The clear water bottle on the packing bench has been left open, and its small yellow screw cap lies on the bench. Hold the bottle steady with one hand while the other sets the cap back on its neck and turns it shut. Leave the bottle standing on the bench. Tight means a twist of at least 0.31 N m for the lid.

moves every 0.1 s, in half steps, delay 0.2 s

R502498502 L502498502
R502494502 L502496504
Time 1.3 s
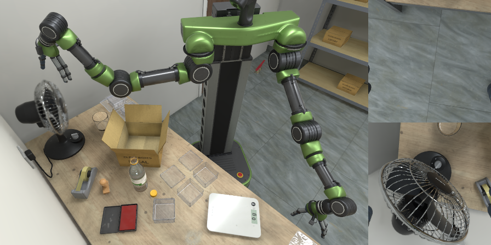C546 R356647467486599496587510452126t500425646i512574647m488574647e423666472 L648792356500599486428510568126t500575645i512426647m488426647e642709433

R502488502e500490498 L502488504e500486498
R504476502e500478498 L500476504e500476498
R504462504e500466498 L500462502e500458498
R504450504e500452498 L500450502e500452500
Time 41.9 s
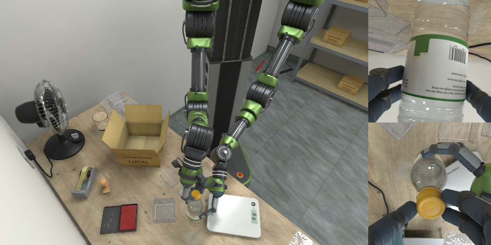C546 R507695348514598489566499575024t500479645i512521647m488520646e513683443 L508725348431547445562500422057t500541645i512467647m488468647e585673459

R502496504500560502500
R502496504500548502500
R502496504500538500500
R504496504498532500500
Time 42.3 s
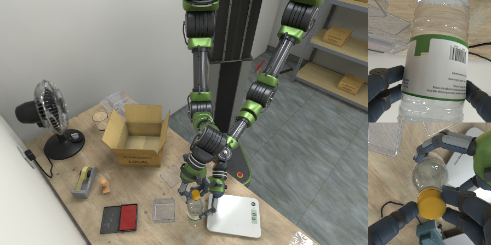C546 R507696348506598484594500535023t500480644i512520646m488520646e517681440 L508725348431547445562500421057t500541645i512467646m488469646e585673459

R504496504498524500500
hold
R502498504500498500500 L504496504500500500500
Rt500526488m500475490
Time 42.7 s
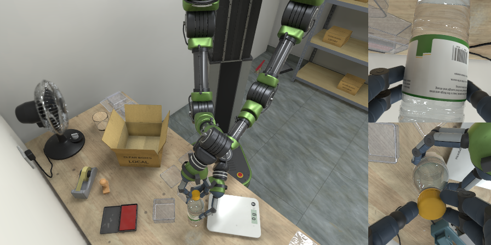C546 R507696349504598483598500522023t500480644i512520646m488521646e518681439 L508725348430547446561500421057t500542645i512468646m488469646e585673459

hold
R502496502
hold
Lt500485498i500510499m500511498
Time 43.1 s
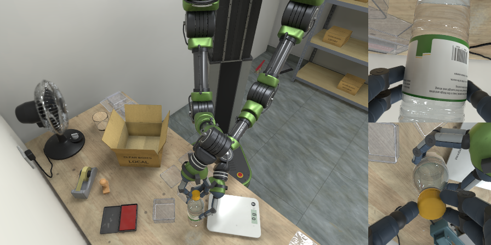C546 R507696349505598483597500524023t500480644i512519646m488521647e518681439 L508725348429547447560500420057t500542645i512468646m488469646e586673459

Lt500494500i500504500m500504500
Lt500501500i500499500m500499500
Lt500502500i500498500m500498500
Lt500502500i500497500m500497500
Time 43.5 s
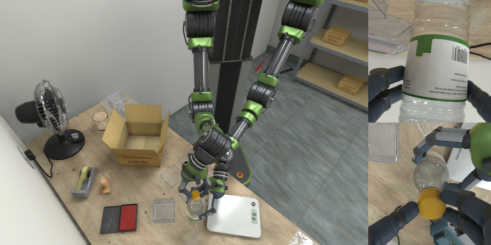C546 R507695348504598483597500524023t500480644i512519646m488521647e518681439 L508725348429547447560500420059t500543646i512467646m488468646e586673459

Lt500503500i500496500m500497500
Lt500510499i500486500m500484500
Lt500520499i500478500m500477500
Lt500514500m500480500
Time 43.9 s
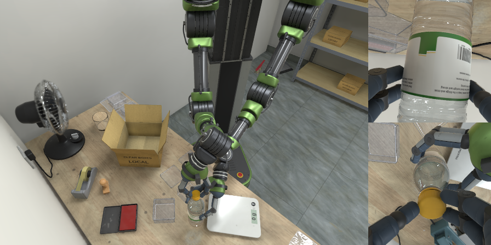C546 R507695349504598483597500523023t500480644i512520646m488521647e518680439 L508725348430547446561500421067t500547646i512463646m488465646e586673459

Lt500505500m500489500
Lt500497500i500496500
hold
hold
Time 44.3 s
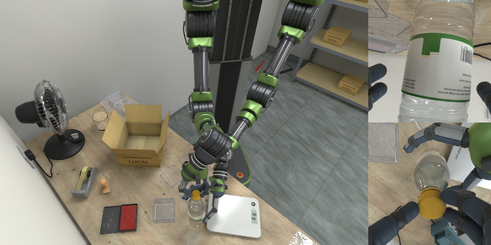C546 R507695348504598483597500523023t500480644i512520646m488521647e518680439 L508725348430547446561500421102t500562645i512443646m488443647e586673459

hold
hold
hold
Rt500525489m500474489
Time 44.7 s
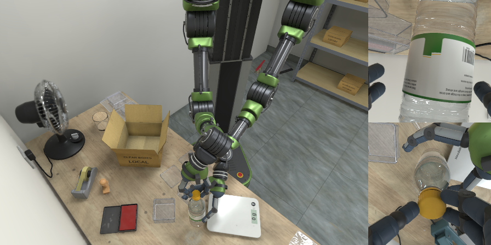C546 R507695349504598483597500523023t500480644i512520646m488521647e518680439 L508725348430547446561500421100t500559645i512442647m488442647e586673459

hold
L504496504
L513490510
L526482519
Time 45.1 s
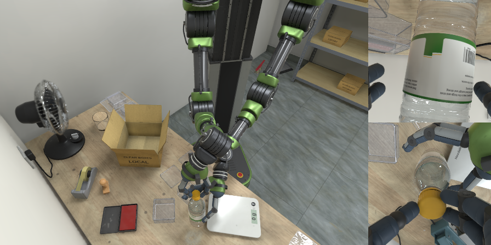C546 R507695349505598483597500523023t500480644i512520646m488521647e518680439 L508725348430547446561500421100t500559645i512442647m488442647e586673459

L543472531
L555462543
L563456549
R502496504 L566454554
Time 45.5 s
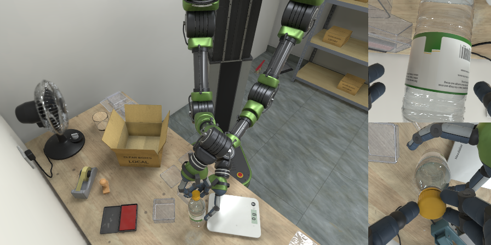C546 R507695348505598483597499523023t500480644i512520646m488521647e518680439 L511723350430547446561500421100t500559645i512442647m488442647e589678463

R502484504 L563458549
R500468502 L555462543
R496444500 L544468535
R490422499 L533474528
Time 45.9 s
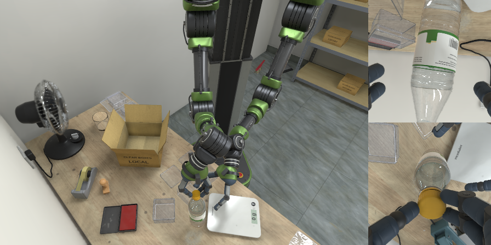C546 R507695349505598483597499523023t500480644i512520647m488521647e518680438 L522716359430547446561500421100t500559645i512442647m488442647e600688476

R472408495500502500500 L522484519
R453408489502502500500 L513490512
R426426481504502498500
R406452481506502499500
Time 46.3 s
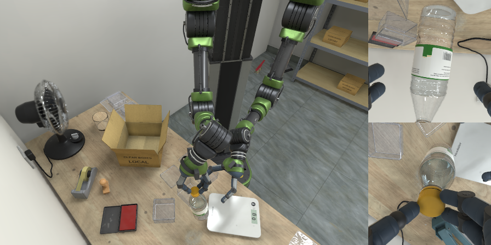C546 R505684348504598483597500522022t500480644i512519646m488519646e517675433 L527712363430547446561500421100t500559645i512442647m488442647e603691479

R394474494508502499500
R390486512508502499500
R395492534506504499500
R401492553504504498500
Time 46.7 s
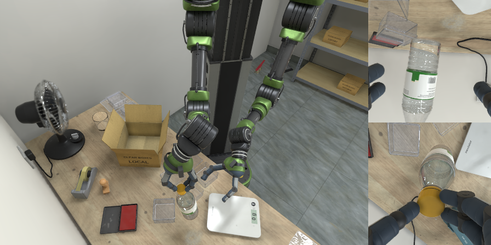C546 R490677345505599487598498521022t500480644i512519646m488519647e509670427 L527712363430547446561500421100t500559645i512442647m488442647e603691480

R407494570
R412494580502504500500
R419494587
R423496590500504500500
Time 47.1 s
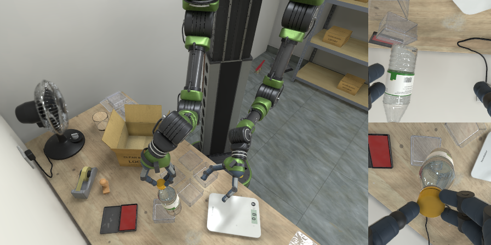C546 R475677351505599489598497520022t500480644i512519646m488519646e503672430 L527712363430547446561500421100t500559645i512442647m488442647e603691480

R427498592
R429502594500504500500
R431510593
R433520591
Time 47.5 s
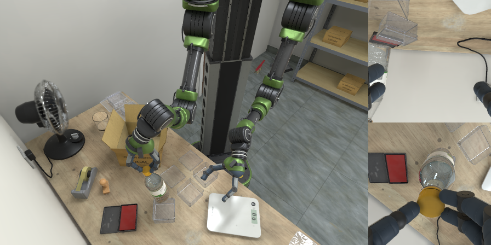C546 R460677367505599489598498517022t500480644i512519646m488519646e495678439 L527712363430547446561500421100t500559645i512442647m488442647e603691480

R440532582
R450544571500502498500
R462552554
R475556539
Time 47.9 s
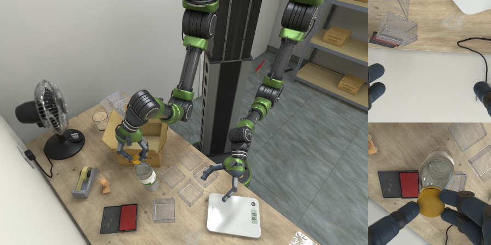C546 R449681380504599489599498516022t500480644i512519646m488519646e492684449 L527712363430547446561500421100t500559645i512442647m488442647e603691480

R485554524
R494548513
R499540508
R502528504t500524490i500478490m500476488
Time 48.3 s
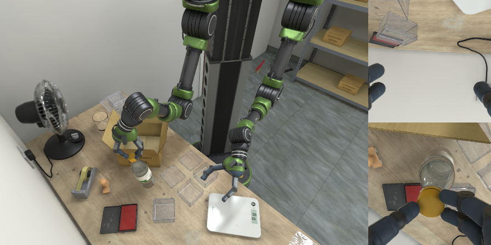C546 R445691386505599489599497516022t500480644i512519646m488519646e493688456 L527712363430547446561500421100t500559645i512442647m488442647e603691480

R502518504
hold
hold
hold
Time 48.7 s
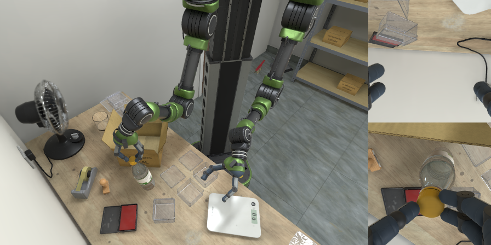C546 R444695386504599488599497516022t500480644i512519646m488519646e494688457 L527712363430547446561500421100t500559645i512442647m488442647e603691480

hold
hold
hold
L502500500
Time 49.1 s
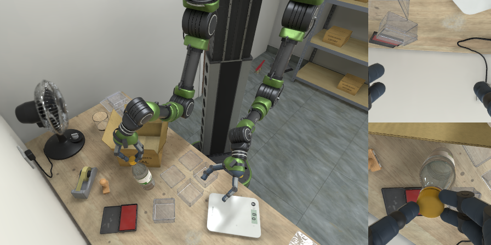C546 R444695386504599488599498516022t500480644i512519646m488519646e494688457 L527712363430547446561500421100t500559645i512442647m488442647e603691479

L502500498
hold
L500498500
hold
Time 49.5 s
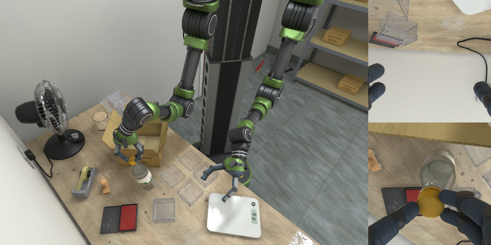C546 R444695386504599488599498516022t500480644i512519646m488519646e494689457 L527712363430547446561500421100t500559645i512442647m488442647e603691479

hold
R512506503502502502500
R519506506501506508500
R530506505501508512500
R538506506498512516500
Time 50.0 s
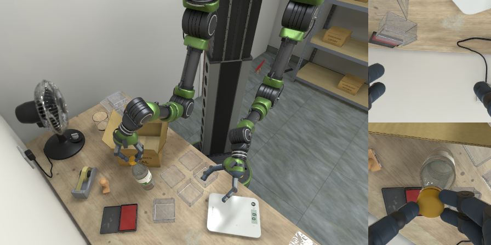C546 R445695387503599488599499515022t500480644i512518646m488519646e495689458 L527712363430547446561500421100t500559645i512442647m488442647e603691479

R541508507498512518500
R541508507498512520500
R534508506500510516500
R526508505501508512500
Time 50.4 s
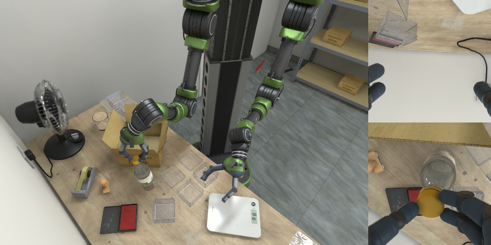C546 R450695387493599487599508509022t500480644i512518646m488518646e500691461 L527712363430547446561500421100t500559645i512442647m488442647e603690479

R516506504
hold
Rt500521492i500482493m500480492
Rt500517494i500485494m500483493
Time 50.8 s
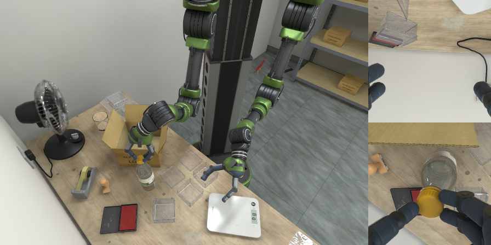C546 R453695388485598488599515505021t500480644i512518646m488518645e503692462 L527712363430547446561500421100t500559645i512442647m488442647e603690479

Rt500514496i500488495m500486494
hold
R502496502500500500500
hold
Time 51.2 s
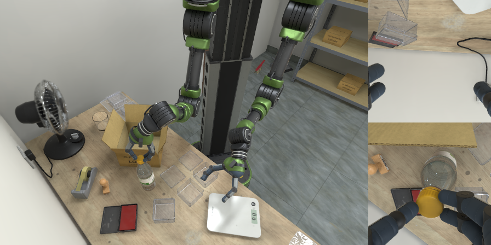C546 R453695388485598488599516505023t500479645i512518646m488518645e503692462 L527712363430547446561500421100t500559645i512442647m488442647e603690479

hold
hold
Ri500488496
R504494504t500515495
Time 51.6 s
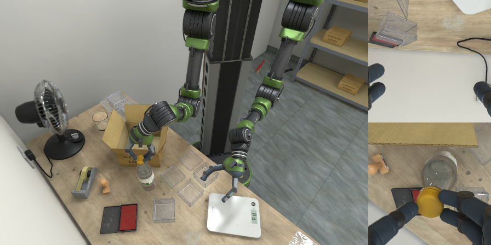C546 R453695387485598488599516505023t500479645i512518646m488518645e503692462 L527712362430547446561500421100t500559645i512442647m488442647e603691479

hold
R502494502
hold
R502498502t500512496i500490496m500489496
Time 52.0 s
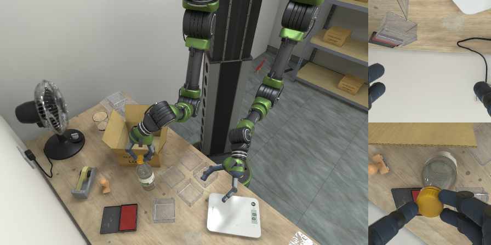C546 R453695388485598488599516505022t500479645i512518646m488518645e503692462 L527712363430547446561500421100t500559645i512442647m488442647e603691479

R502504502t500505499i500496499m500496499
R504510504500502500500t500499500i500501500m500501500
R504510504500504498500t500498500i500502500m500502500
Rt500497500i500503500m500502500
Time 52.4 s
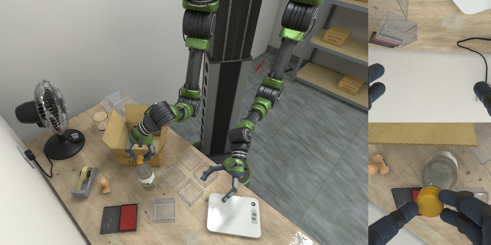C546 R453695387485598488599516505024t500478645i512519646m488519646e503692462 L527712363430547446561500421100t500559645i512442647m488442647e603691479

R502508502500504498500t500496500i500504500m500503500
R500504500t500488500i500514500m500512500
R500488502t500480500i500524500m500523500
R502468504500502502500t500486500i500523499m500523500
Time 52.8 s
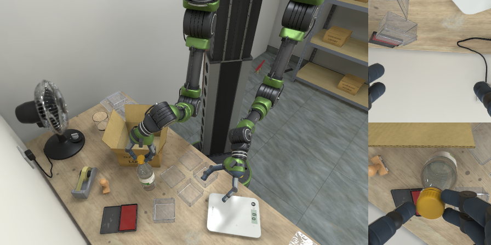C546 R453696388485598488599515503031t500474645i512522646m488523646e503692462 L527712363430547446561500421100t500559645i512442647m488442647e603690479

R507444513491502507500t500493500i500510500m500515500
R514430522481500512500t500499500i500501500m500502500
R520426533472500517500i500497500m500496500
R525430543467500520500i500497500
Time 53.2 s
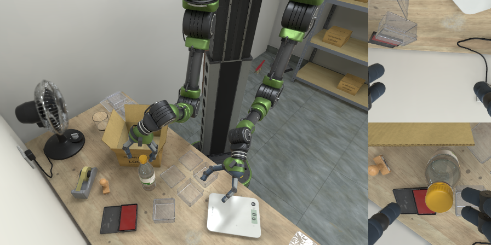C546 R453692388484598487599516502069t500458645i512544646m488545646e503692461 L527712362430547446561500421100t500559645i512442647m488442647e603691479

R529440548467500520500
R529452548472500519500
R523464541476500513500
R520474533483500510500
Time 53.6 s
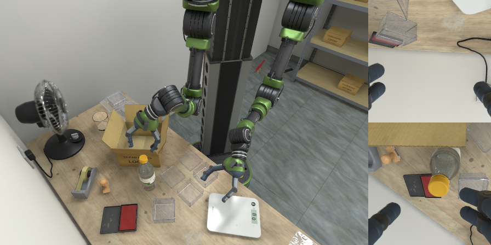C546 R457680394473591469596527498066t500458645i512541646m488541646e507695470 L527712363430547446561500421100t500559645i512442647m488442647e603691479

R512484521489500507500
hold
hold
hold
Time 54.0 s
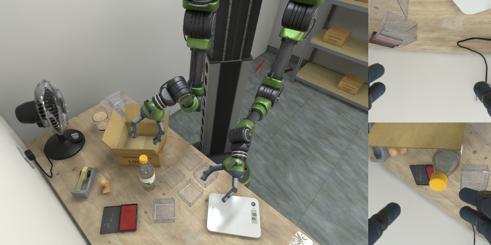C546 R459676398469587461595532495065t500458645i512541646m488541646e510697476 L527712363430547446561500421100t500559645i512442647m488442647e603690479

hold
hold
R504500502
hold
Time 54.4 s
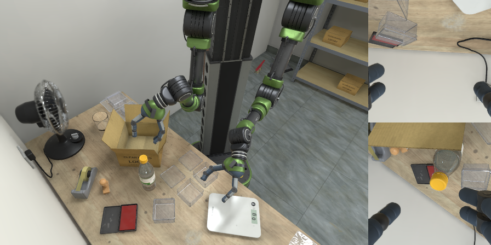C546 R459676399468586461594533495065t500458645i512541646m488541646e510697476 L527712363430547446561500421100t500559645i512442647m488442647e603690479

hold
hold
hold
hold
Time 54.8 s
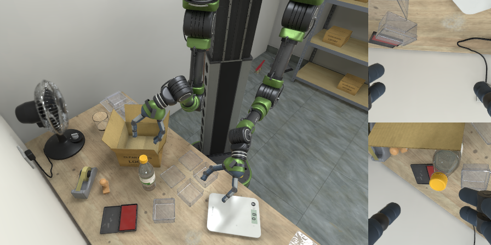C546 R460676398468586461594533495065t500458645i512541646m488541646e510697476 L527712363430547446561500421100t500559645i512442647m488442647e603691479

hold
hold
hold
hold
